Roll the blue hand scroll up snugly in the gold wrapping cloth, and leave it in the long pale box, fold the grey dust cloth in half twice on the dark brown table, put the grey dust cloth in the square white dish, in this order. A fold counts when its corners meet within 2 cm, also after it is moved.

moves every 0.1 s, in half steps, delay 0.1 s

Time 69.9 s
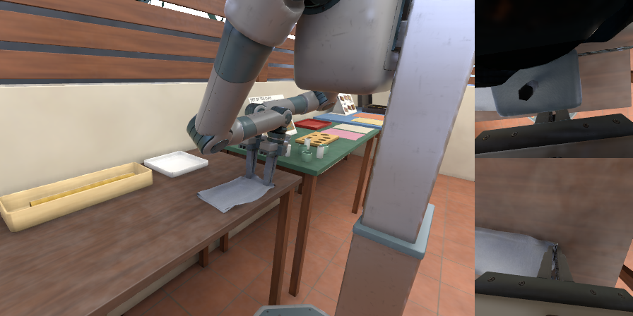C519 R519606493496599489567511574008e598524534 L535606477489599495566511574007e485541419

R496504493499498501500 L495504491499500501500
hold
hold
R498504494499500501500
hold
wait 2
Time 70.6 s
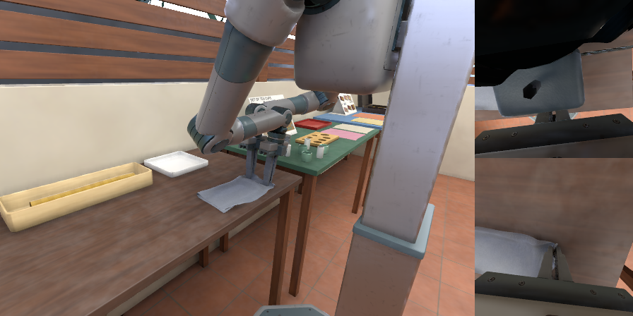C519 R519606493495599489566512574007e599525534 L535606477489599494566512574007e485541419

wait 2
R491490487501500499500 L491484487501500499500
R483476478503500497500 L483464478503500497500
R468458461506500495495e441502496 L470436463506500495500e442490474
R458448449507500493500 L456420451509500492500e407468476
R446448436509500492500 L445418434509502492500e374440478
R438456427509500492500 L435424424509502492500e357420477
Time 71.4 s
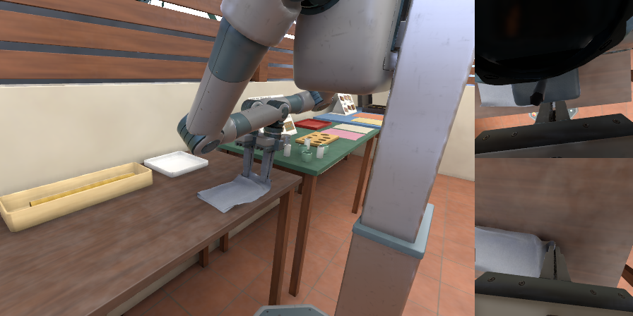C519 R514600487498600491567508574003e587526533 L530597471492600498566507574007e471537414

R430464418509500492500 L429438413506502492500e367428458
R425472412507502493500 L424452407505500493500e385448431
R421484410 L421472402502500496495e404470406
R419494406504500499500 L418490401e417480394
R421510410 L420516403499500499500e428486385
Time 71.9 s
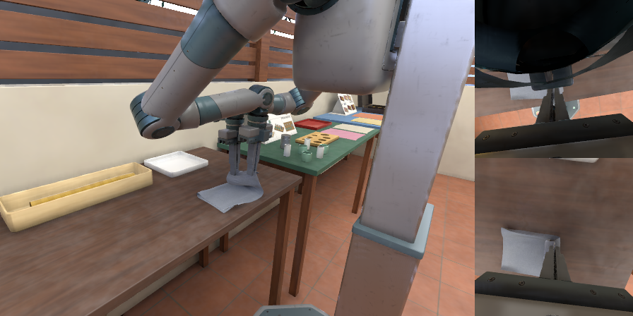C519 R500594470503600496567501574003e563530522 L514586455496600504567500574004e448527400

R423520413 L424536407e439490383
R434528425 L434554419e454496391
R446530436 L446564433e469500405
R460528452 L459564451
R472522466 L471556464
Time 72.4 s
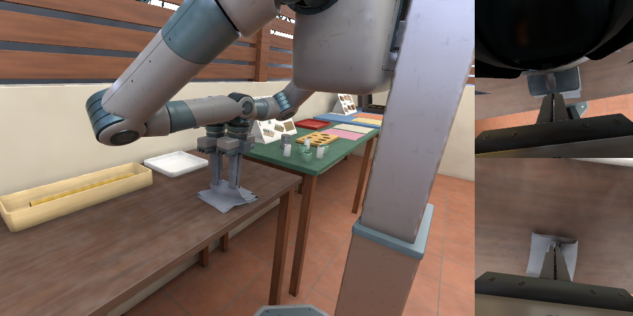C519 R485599454504600497567500574003e549534509 L500595438497600503567500574004e438526379

R484514479 L481536479
L494518490
hold
hold
hold
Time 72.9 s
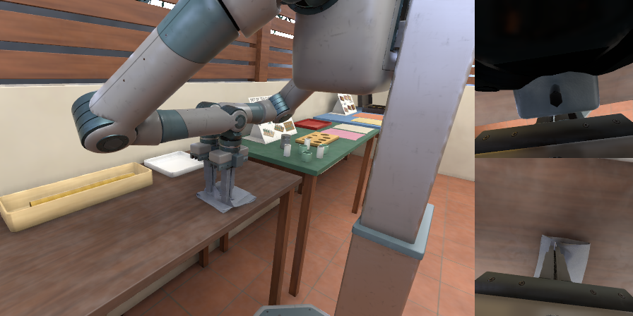C519 R482601451503600497567500574003e547535506 L497601434497600503567500574004e438527375

R496504501 L493506495
R491510502 L483512493
R489512502 L481514490
R491510502500500500521 L486512493500500500520
R496508501 L493508495
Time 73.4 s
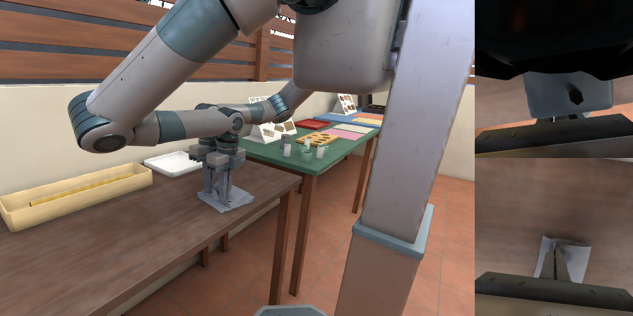C519 R481603451503600497567500574011e546535505 L494603434497600503567500574004e437526372

L497506497
hold
hold
hold
hold
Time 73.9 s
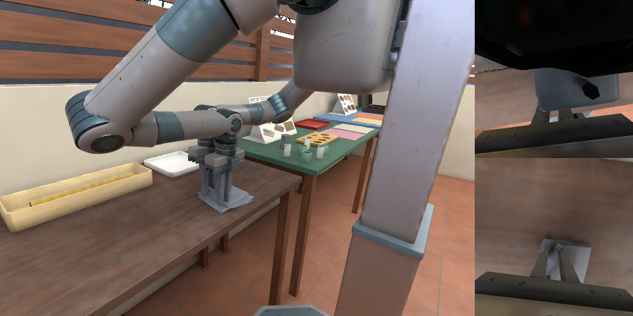C519 R480604451503600497567500574024e546535505 L494604433497600503567500574024e437526371

hold
R501494499500500500506 L501496499500500500506
R495482494 L501486492
R487470488 L497476481500500500494
R476472481500500500494 L492478467
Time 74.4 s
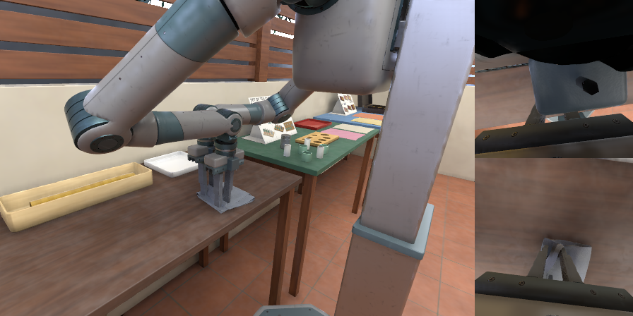C519 R480602450503600497567500574030e545534504 L493602432497600503567500574024e436526371

R467486478500500500486 L490490455500500500492
R467502478 L491504454e488488460
R471514480 L494514460
R481526487 L496524474
R492532494 L501528486
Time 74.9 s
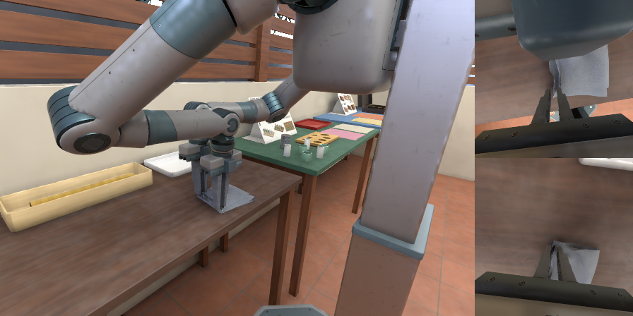C519 R473602446504600497567500574016e539533499 L491603424497600503567500574016e434524363

R499506499 L500502494
R501474501501500501507 L500470497500500500504
R502458506501496501500 L484458485
R503462513501490501514 L465466470500500500507
R507468520500484500500 L437478447e463448428
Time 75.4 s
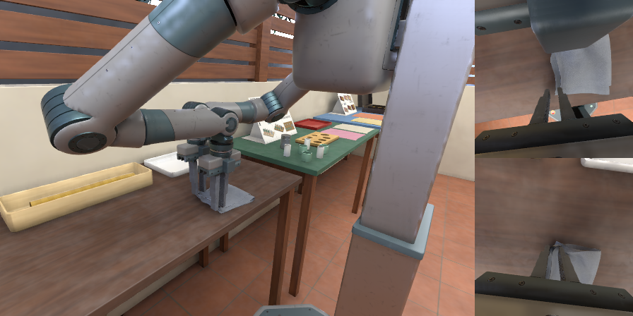C519 R473600447503600497566500575037e538532500 L489600422497600503567500574027e433522360

R508468527499478501513 L414480429500500500508e459430403
R509464532499472501500 L397480417e460414383
R509464535499466501507 L392478414500500500503
R512468532501450501500 L390478421
R515476529501436501500 L392478430
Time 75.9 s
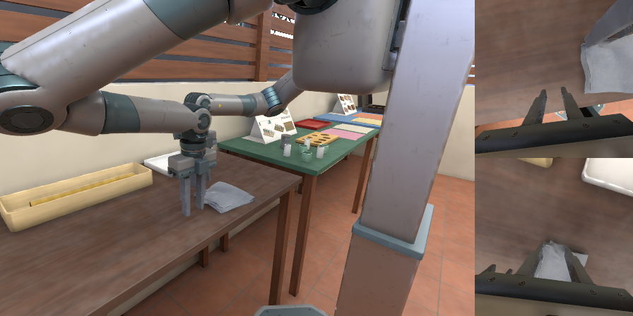C519 R474593453503600498549501587057e539527508 L469596406497600503567499574038e426506337

R516484521500422503500 L400480447
R516492518500414503500 L409482458
R516494515500410503500 L416482468
R516496512500410503503 L420482470
R516496512500410503500 L418482471e498450462
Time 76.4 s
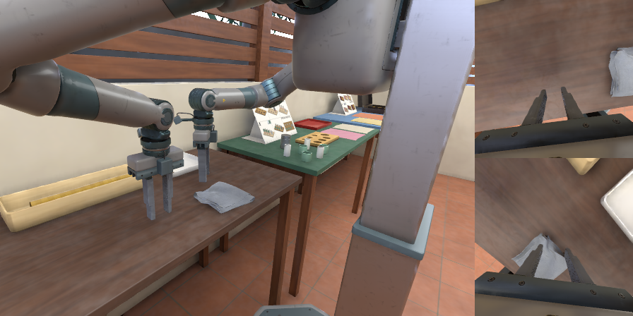C519 R477591457501600500492500600060e538519515 L450593397498600503567499574038e425493322

R518498511499410501500 L420484470
R516498512499412501500 L423484470
R515498511500416503500 L428484473
R514498509500430503500 L439486479
R511498506500446503500 L453488483
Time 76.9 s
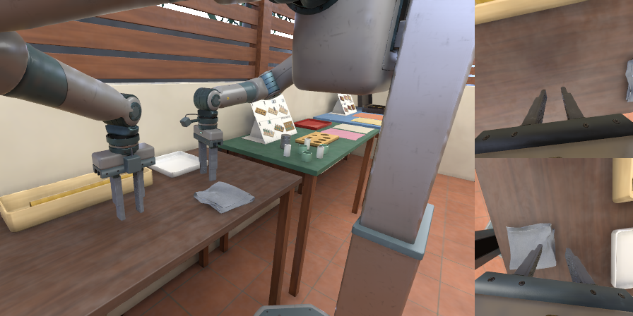C519 R480591459500600500437500577060e537513520 L434590392498600503567499574038e425485314

R507498505500468500500 L472492490
R504498502500484500500
hold
hold
hold
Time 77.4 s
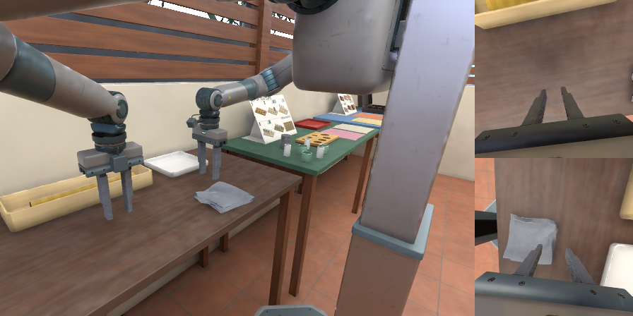C519 R480591459500600500426500567060e537511522 L430589391497600503567500574038e426484313

hold
hold
R504498502 L507498502
hold
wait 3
R515500492500486500503
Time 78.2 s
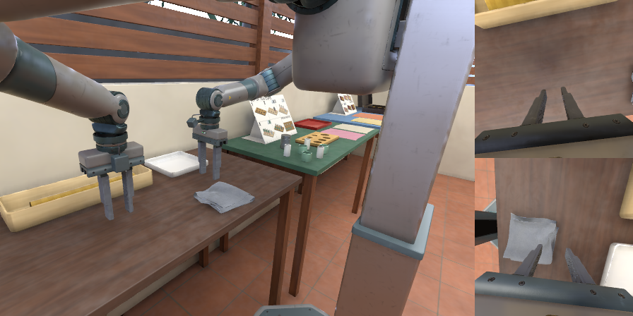C519 R480591460500600500426500568060e537511522 L430589391497600503567500574038e426484313

R528502483500470500507
R547504469500446500500
R561506457500430503505
R571508448500418503500
R577508445500412503505
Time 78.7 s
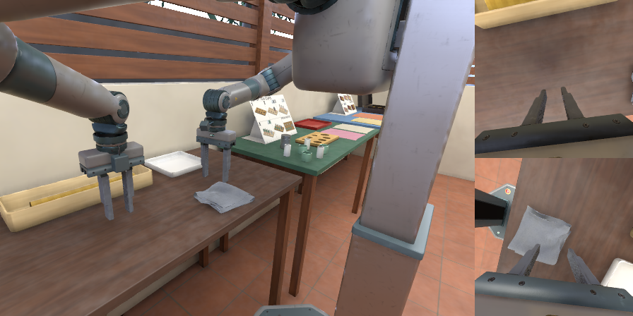C519 R489592453499600500407499538072e537510522 L430589391497600503567500574038e426484313

R578508447500410500500
R578508447500410500505
R574512448500412500500
R570516452500420500500
R552530465500442500500
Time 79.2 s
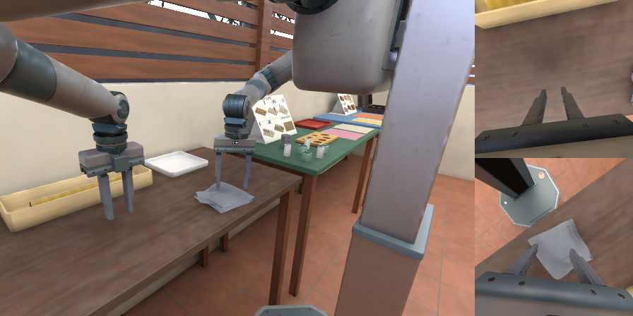C519 R503595443498600500403498476082e534509520 L430589391497600503567500574038e426484313

R532540479500468500500
R515544492
R506540498500496500500
R503530500500494500500
R503524500500492500505
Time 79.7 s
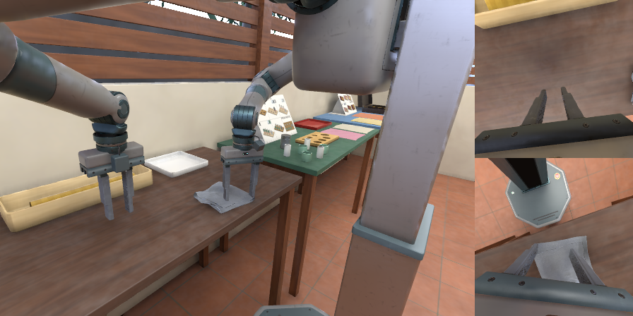C519 R507603440498600500408498462082e534512518 L430589391497600503567500574038e426484313

R504518502500488500500
R506514500500488500511
R506512500499488501500
R504510499499490501504
R501506499500492500500
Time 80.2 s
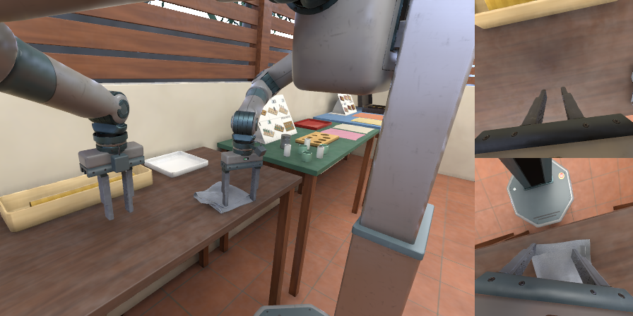C519 R508606440498600499411498454097e534513517 L430589391497600503567500574038e426484313

R500504497500492500503
hold
R500500497
R501488499
R501474499
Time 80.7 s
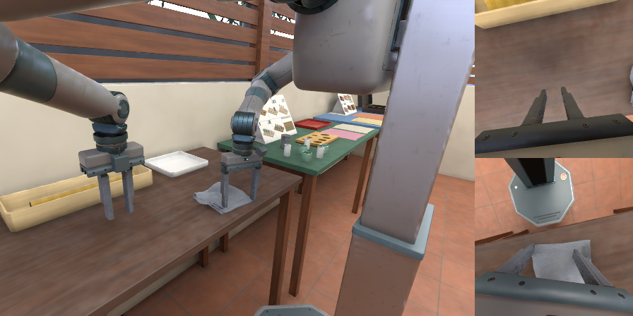C519 R507606439498600499413498451100e533512517 L430589391497600503567500574038e426484313

R501456501
R498444504500506500493
R482448516500526500500
R466460528500550497492
R449474539500570497500
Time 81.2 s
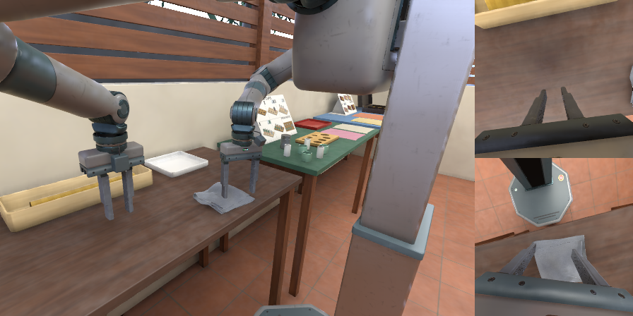C519 R505597441498600499408498461085e533508520 L430589391497600503567500574038e426484313

R443482545500580497493e515500514
R440486547500584500500
R439484546500584500492
R439484546500584500500
R440486547500582500493
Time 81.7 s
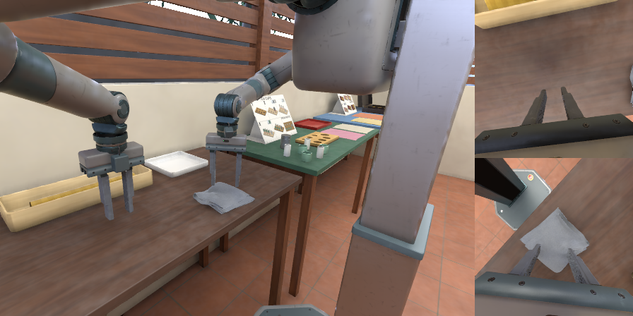C519 R492593450500600499402500518070e536509522 L430589391497600503567500574038e426484313

R442486546500580500500
R445486543500576500497
R454488535500562500500
R467492526501548501500
R481494514501528501500
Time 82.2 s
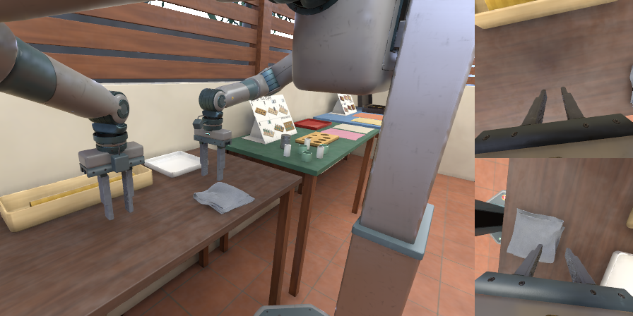C519 R482591459500600499422501563060e537511522 L430589391497600503567500574038e426484313

hold
hold
hold
hold
R503512492499500499500
R504528480497502497500
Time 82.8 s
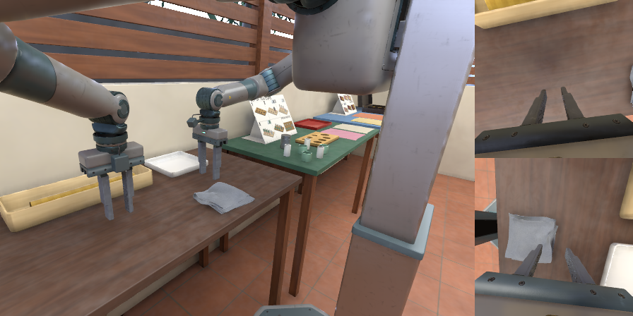C519 R480591459500600500426500567060e537511522 L430589391497600503567500574038e426484313

R505548469495502494500
R505558463495502494500
R506560471495502494500
R504552480
R503544495
